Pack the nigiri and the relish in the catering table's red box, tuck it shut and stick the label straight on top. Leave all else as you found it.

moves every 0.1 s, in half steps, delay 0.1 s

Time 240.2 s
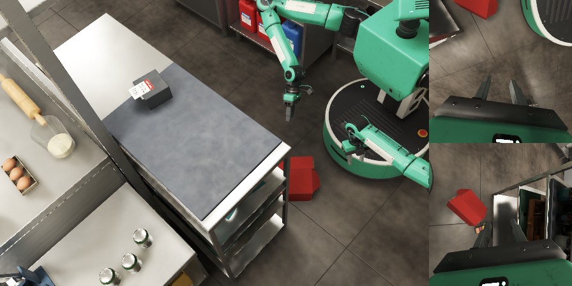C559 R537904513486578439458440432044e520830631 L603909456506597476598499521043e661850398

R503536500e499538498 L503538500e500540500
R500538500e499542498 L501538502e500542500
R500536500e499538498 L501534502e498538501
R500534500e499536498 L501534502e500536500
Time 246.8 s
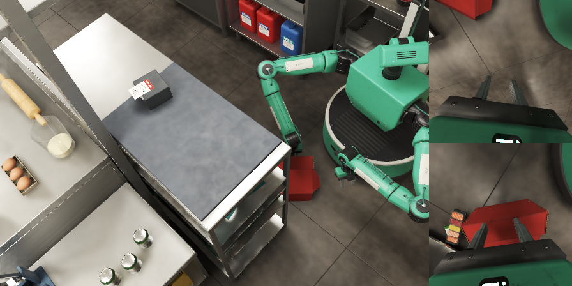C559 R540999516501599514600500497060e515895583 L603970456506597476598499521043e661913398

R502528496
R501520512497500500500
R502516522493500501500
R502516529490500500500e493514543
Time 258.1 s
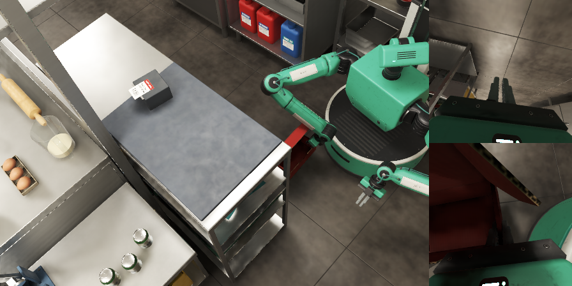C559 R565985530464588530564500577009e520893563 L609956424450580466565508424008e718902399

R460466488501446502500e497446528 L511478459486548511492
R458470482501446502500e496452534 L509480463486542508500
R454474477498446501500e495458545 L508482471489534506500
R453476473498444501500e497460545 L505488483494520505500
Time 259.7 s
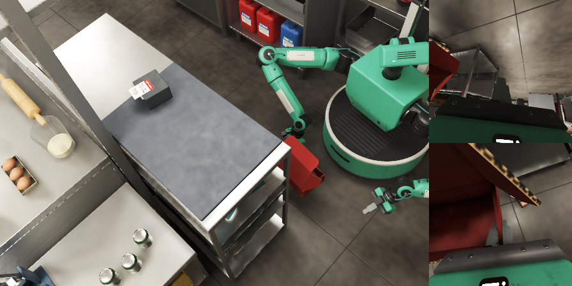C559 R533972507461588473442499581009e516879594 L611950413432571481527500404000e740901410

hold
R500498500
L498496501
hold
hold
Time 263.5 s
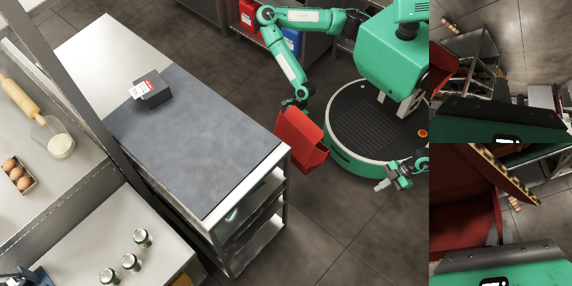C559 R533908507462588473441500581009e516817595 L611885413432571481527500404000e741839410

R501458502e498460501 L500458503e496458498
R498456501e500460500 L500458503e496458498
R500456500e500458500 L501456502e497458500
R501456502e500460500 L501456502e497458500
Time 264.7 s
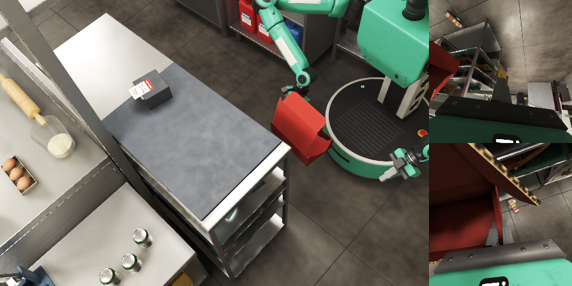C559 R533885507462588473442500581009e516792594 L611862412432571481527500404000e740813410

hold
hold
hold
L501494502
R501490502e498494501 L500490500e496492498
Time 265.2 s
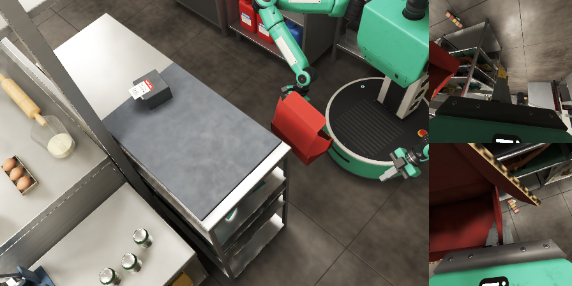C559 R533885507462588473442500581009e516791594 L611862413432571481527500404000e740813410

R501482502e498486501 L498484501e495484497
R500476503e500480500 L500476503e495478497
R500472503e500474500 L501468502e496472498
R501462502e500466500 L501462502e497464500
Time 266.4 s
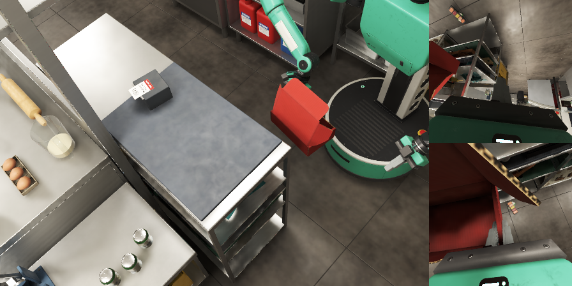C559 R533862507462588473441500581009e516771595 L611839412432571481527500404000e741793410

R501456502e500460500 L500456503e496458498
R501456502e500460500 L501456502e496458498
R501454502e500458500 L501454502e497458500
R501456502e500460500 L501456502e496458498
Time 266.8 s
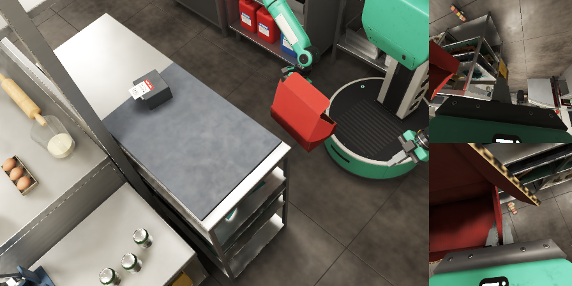C559 R533853507462588473442500581009e516762595 L611831412432571481527500404000e741784410

R500458503e500460500 L500458503e496458498
R500460503e500462500 L500458503e496458498
R501458502e500460500 L500458503e496458498
R501454502e500458500 L502454503e496458498
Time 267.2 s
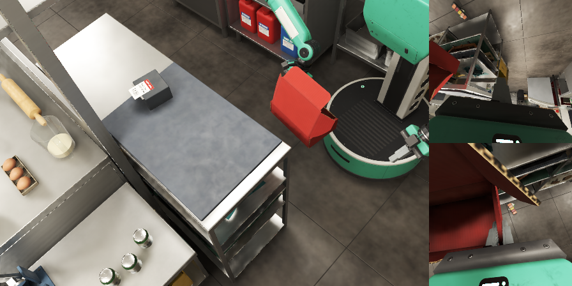C559 R533846507462588473441500581009e516753595 L611823412432571481527500404000e741776410

R501454502e500458503 L502454503e496458498
R500456503e498460501 L501456502e496458498
R500458503e500462500 L500458503e495458497
R501458502e500460500 L500458503e495458497
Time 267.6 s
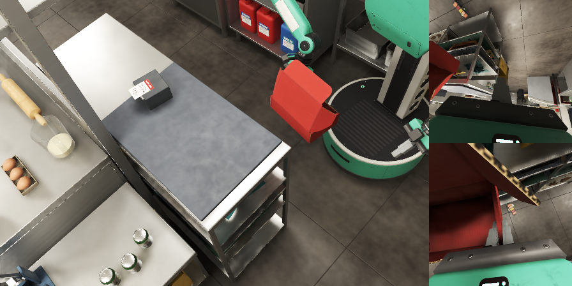C559 R533836507462588473441500581009e516744595 L611813412432571481527500404000e741767410

R501456502e500460500 L500454503e496458498
R501456502e500460500 L501454502e496458498
R500454503e500458503 L502456503e496458498
R501456502e500460500 L502458503e496458498
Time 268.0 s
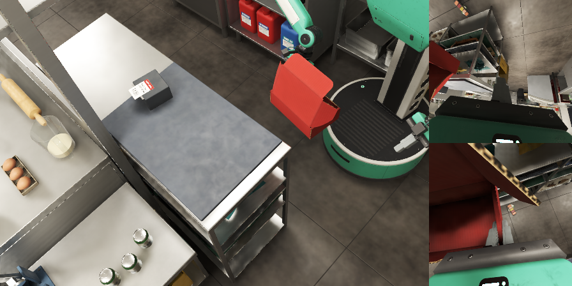C559 R533827507462588473441500581009e516735595 L611804412432571481527500404000e741758410

R501456502e500460500 L500456503e496458498
R501456502e500460500 L500456503e496458498
R500456503e500460500 L501456502e496458498
R500458503e500460500 L501456502e496458498
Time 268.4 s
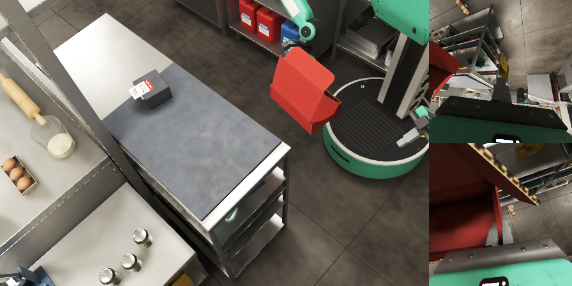C559 R533818507462588473441500581009e516727595 L611795412432571481527500404000e741749410

R501460504e500462500 L500458503e495458497
R502458503e500462500 L500458503e495458497
R501456502e500460500 L500456503e496458498
R501456502e500458500 L502456503e496458498
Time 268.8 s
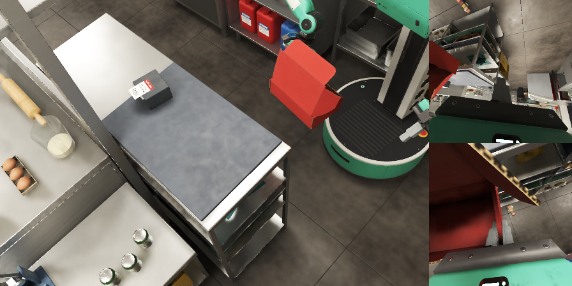C559 R533811507462588473442500581009e516718595 L611788412432571481527500404000e741740410

R501456502e500460500 L502456503e496458498
R501458502e500460500 L501458502e496458498
R500462503e499464498 L500462503e495458497
R500468503e498466497 L500468503e495458497
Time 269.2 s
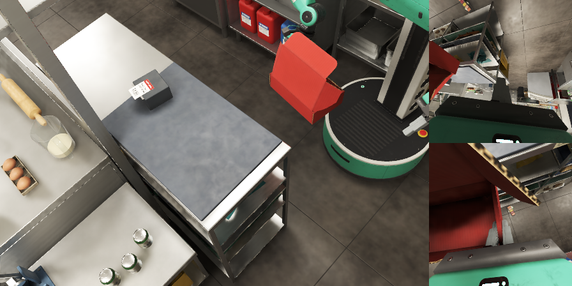C559 R533801507462588473441500581009e516709595 L611778412432571481527500404000e741732410

R500476503e499474498 L501474504e495468497
R501484502 L501482504e496482498
R502492503
L501494502
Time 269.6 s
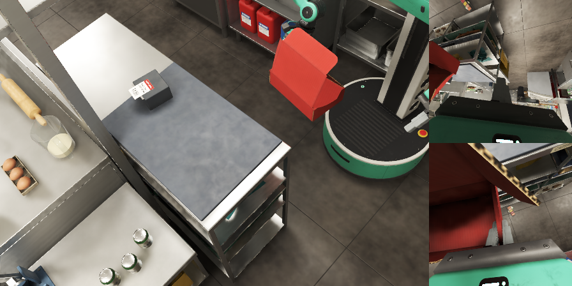C559 R533797507462588473442500581009e516703594 L611774413432571481527500404000e740725410

hold
hold
hold
B501499500
B504494501
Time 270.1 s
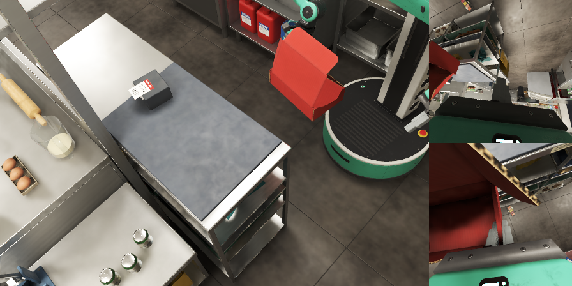C559 R533797507462588473442500581009e516703594 L611774412432571481527500404000e741725410

B509487503
B514479505
B520471507
B525463509
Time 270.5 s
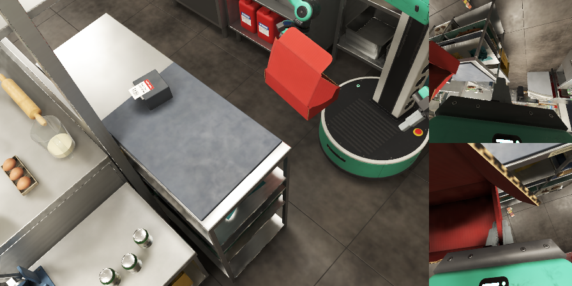C559 R526796508462588472441500580009e510703595 L605774414432571480528500404000e736725412

B529457510
B532453511
B535449512
B538445514
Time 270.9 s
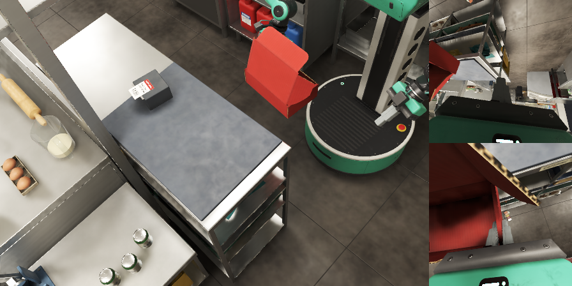C559 R506797512463588471438500579009e489703598 L588774420433571478531500405000e720725422

L500498503 B539442514
B540441514
B540441514
B540443514
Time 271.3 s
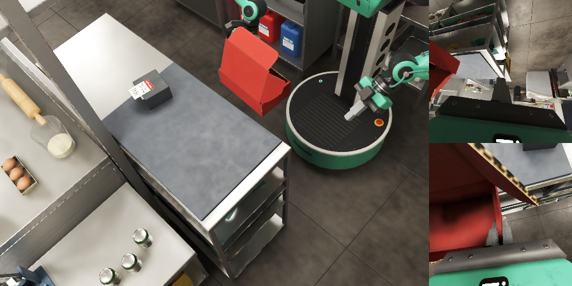C559 R480797515464588470435500576009e460703601 L566774427434571475535500406000e698725434

B538445513
B535449512
B532453511
B528458510
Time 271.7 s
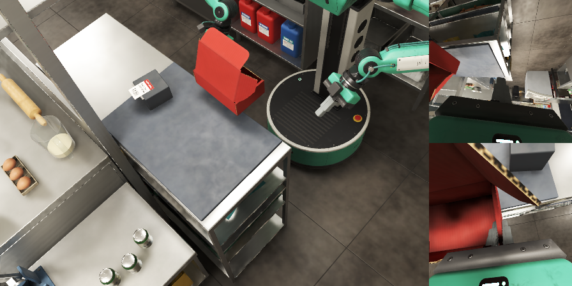C559 R456797518466588468432500573009e432703602 L545774433435571473539500408000e677725445

B524464508
B519472507
B514480505
B509487503
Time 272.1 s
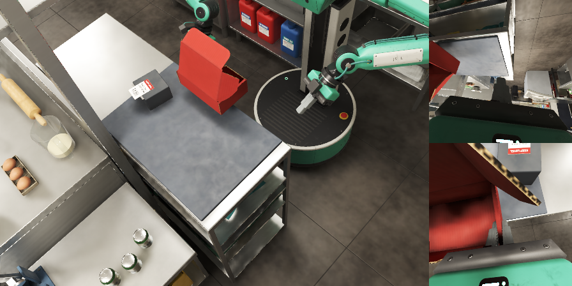C559 R441797519467588467430500572009e413703603 L531774436436571471541500409000e662725452

hold
hold
hold
hold
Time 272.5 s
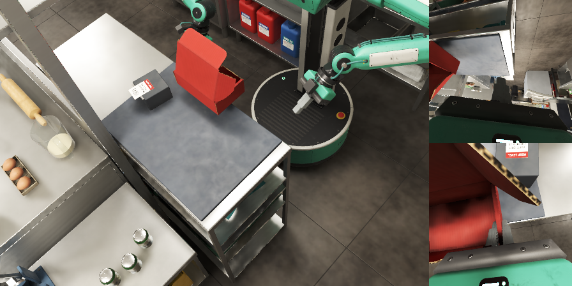C559 R439796519466588467430500572009e409703603 L530774437435571471541500409000e659725453

hold
hold
hold
hold
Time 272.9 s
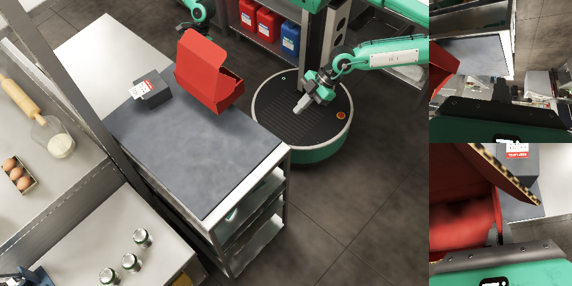C559 R439797519466588467430500572009e410703602 L530774436436571471541500409000e658725453

R503498500 L498498504
R505500483 L481498515497500505500
R504502464 L461498525493500513500
R505504445497500500500 L442498536489500519500
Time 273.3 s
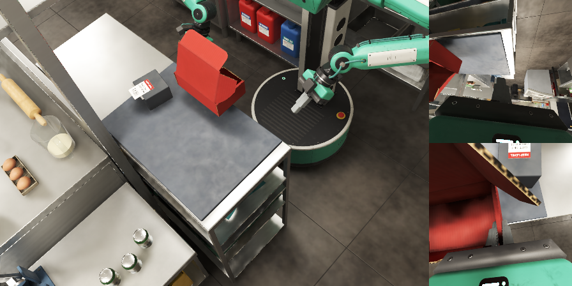C559 R439797517466588467430500572009e410703601 L528774438434570471541500409000e657725452

R506504437 L429496545489500521500
R498508436497498500500 L423494550488500524500
R487514441 L423494550488500524500
R475518451 L424494552487500525500
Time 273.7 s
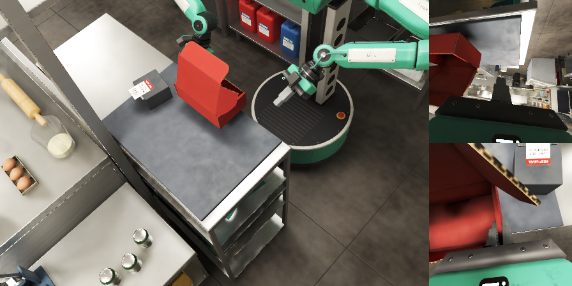C559 R440799502467588467430500571009e412705590 L513774447424555465541500409000e645725443

R466520460 L424494552487500525500
R465522469e506514478 L424494552488500527500e394534461
R471522472 L425494551488500527500
R482524484 L425494551488500524500
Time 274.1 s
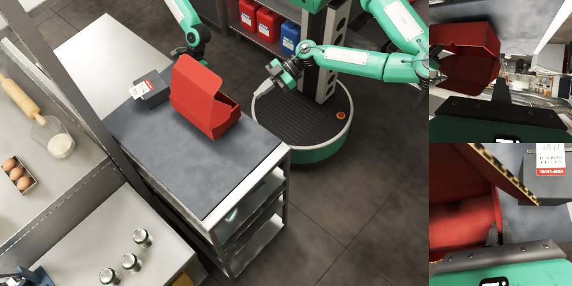C559 R433804494467588466430500571009e413709584 L496773457415537462541500409000e625731434

R493526495 L427494550489500521500
R498520501 L429494543490500520500
R500514503 L432496530492500516500
R502508503 L437496514495500509500
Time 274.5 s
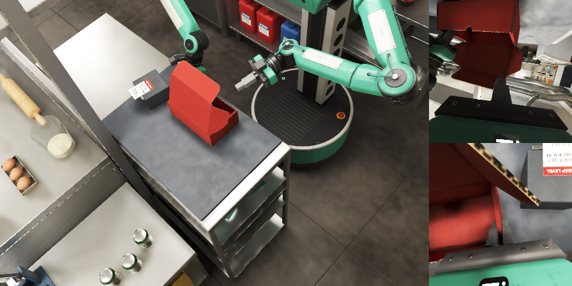C559 R431809492467588466430501571009e414712582 L481773466411521459542500409000e603741430

L441498503497500505500e437508501
L449498497e447496501
R500498503500500500500 L458498495e458496502
L476496496e481502502
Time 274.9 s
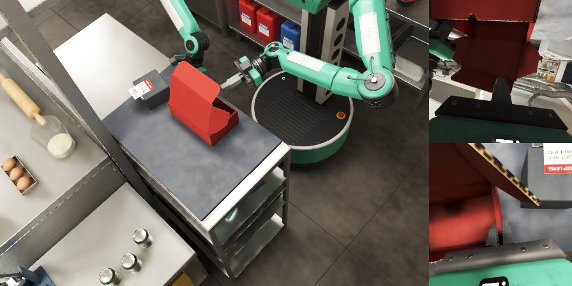C559 R431810492466588466430501571009e414713582 L469772466411517459542500409000e589744430

L493498501e493502501
hold
hold
hold
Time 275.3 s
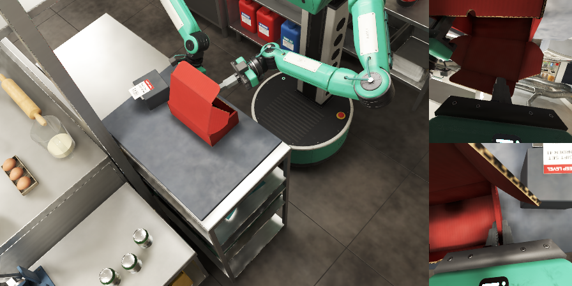C559 R431810492466588466430501571009e413713582 L467772466410517459542500409000e587744430

hold
R502498503
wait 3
L480502498
L458504492
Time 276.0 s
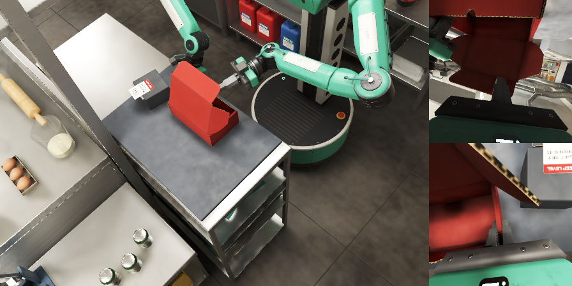C559 R431810492466588466430501571009e413713582 L467772466410517459542500409000e587744430

L440506488
L435506488
L445504488
L458500485500502497500
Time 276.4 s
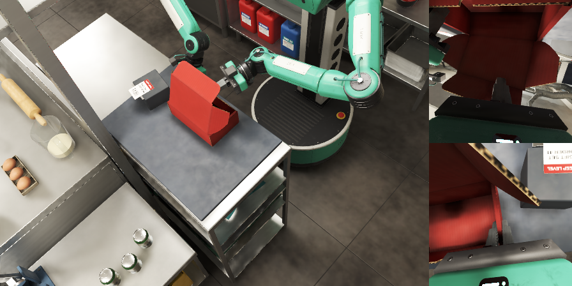C559 R431810492466588466430501571009e414713582 L455774463411517459542500409000e578745432

R502498503 L466494479503500490500
L470488475506500485500e478460497
L471486472509500483500e479448496
L468488469510500480500e476450498
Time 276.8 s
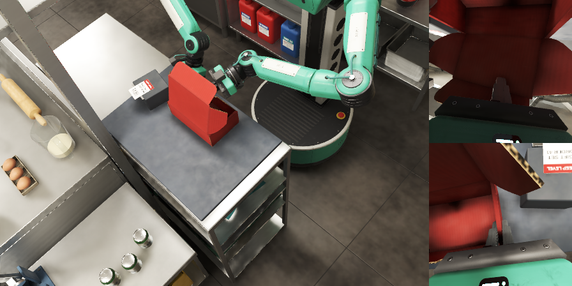C559 R431810492466588466430501571009e413713582 L447773459412524460541500409000e573741432

L468492469510500480500e471454502
L468494469510500480500
L472496471509500483500
L476498476506500485500
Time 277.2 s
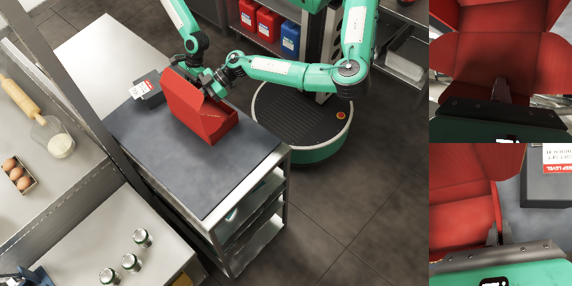C559 R431810492466588466430501571009e413713582 L440772452416539462541500409000e568730432

L487498487
L498498497500500497500
hold
L501498502
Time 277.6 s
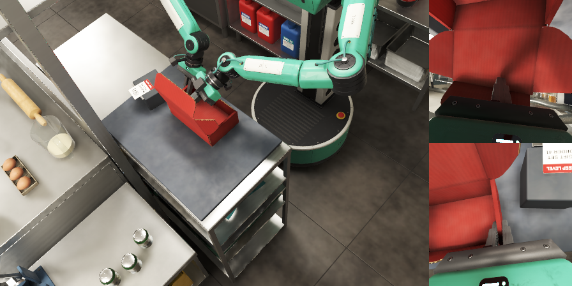C559 R431810492466588466430501571009e414713582 L437772449419546463541500409000e565726432

L500498500
L490504490503500495500
L479508483506500488500
L476510479506500485500
L477510480506500485500
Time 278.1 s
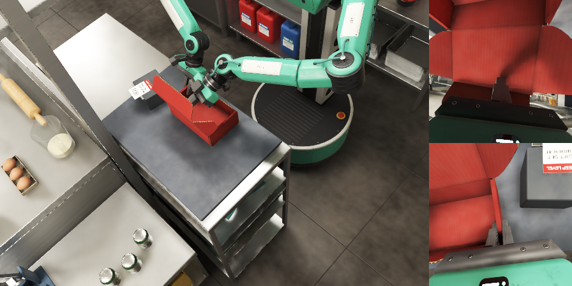C559 R431810492466588466430501572009e413713582 L434773447421550465541500409000e563724433

L487506487
L498500497
hold
hold
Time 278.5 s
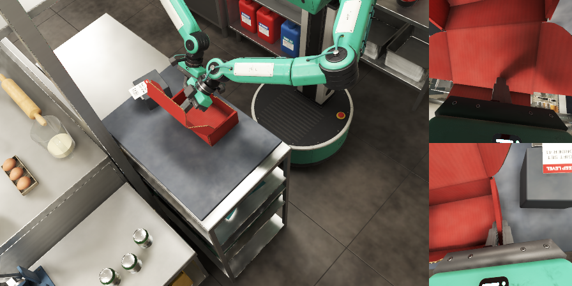C559 R431810492466588466430501572009e414713582 L431775444424556466541500409000e559721434

hold
hold
L491506492502500493500
L481514482506500488500
L477516480508500484500
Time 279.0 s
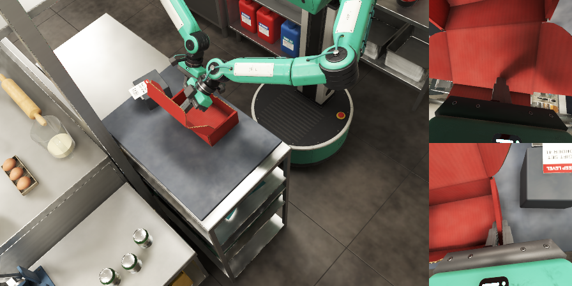C559 R431810492466588466430501572009e414713582 L431775444425556466541500409000e559721434

L480516485506500485500
L488508491504500492500
hold
hold
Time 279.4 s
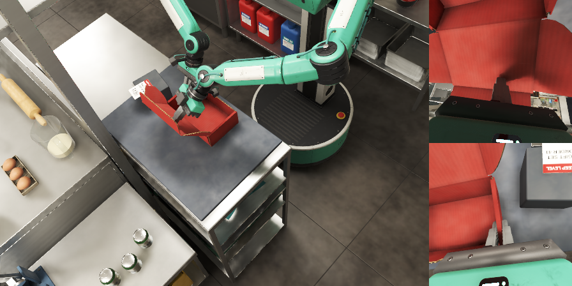C559 R431810492466588466430501572009e414713582 L426779439431566469541500409000e553718437

L503498500500500500500
hold
hold
L493506495501500494500
L487512490503500490500
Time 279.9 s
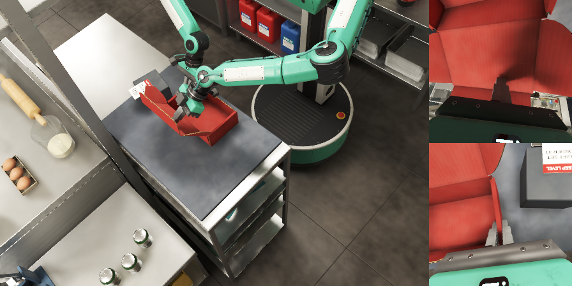C559 R431810492466588466430501572009e414713582 L426779439431566470541500409000e553718437

L485516491504500489500e467496516
L488514491505500491500e473496514
L495508497
hold
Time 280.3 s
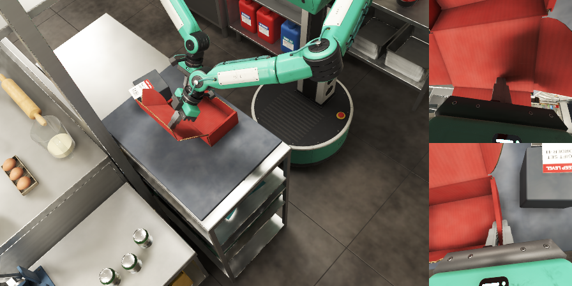C559 R431810492466588466430501572009e414713582 L423782437436572472540500409000e548717439

L501500502
hold
L500502500499500498500
L495508497501502494500
L491514492504502492500
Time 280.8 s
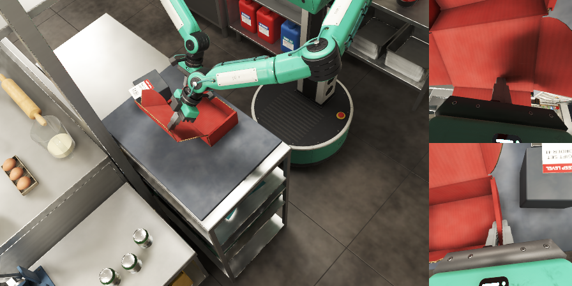C559 R431810492466588466430501572009e414713582 L423782437437572472540500409000e547717440

L490516490505502491500
L491516492505500491500
L495510497
hold
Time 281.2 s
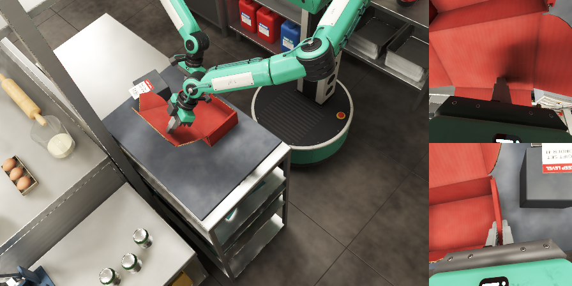C559 R431810492466588466430501572009e414713582 L421785435441577475539500408000e543719442

hold
hold
L509480508495500509500
L519462518490500520500
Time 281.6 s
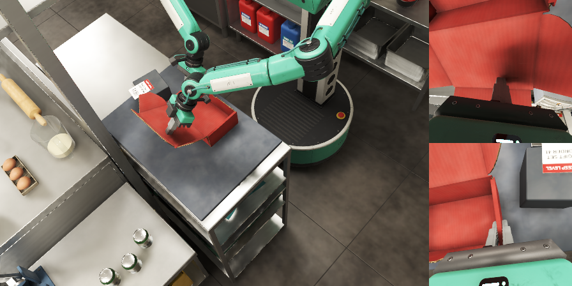C559 R431810492466588466431501572009e414713582 L421786435442577475540500408000e543719442

L529452528487500528500
L537452534485500532500
L543458542486500534500
L547464547488500530500
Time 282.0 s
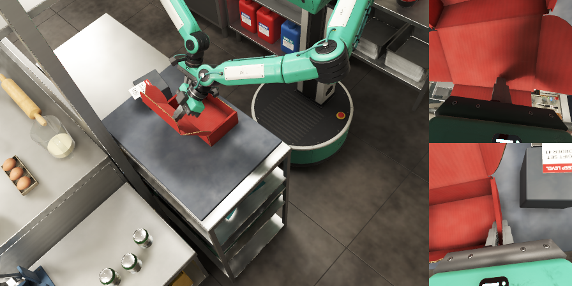C559 R431810492466588466430501572009e414713582 L427777441428561468540499408000e553717437

L551470546488502527500
L553474545488502524500
L558476541490500520500
L559478540495500517500
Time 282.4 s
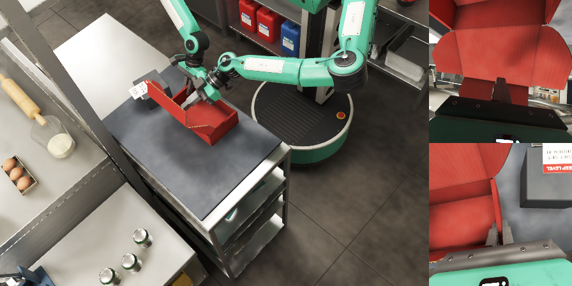C559 R431810492466588466430501571009e413713582 L438771450417544464539499408000e565724432

L561480539497500512500
L561478536496500508500
L555482531497500505500
L543486525498500504500
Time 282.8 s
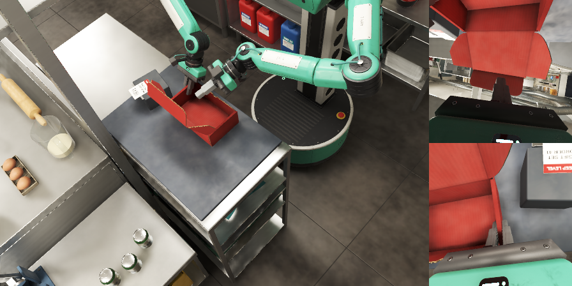C559 R431810492466588466430501571009e414713582 L451766457414536463539500408000e575727430

L524492514
hold
hold
hold
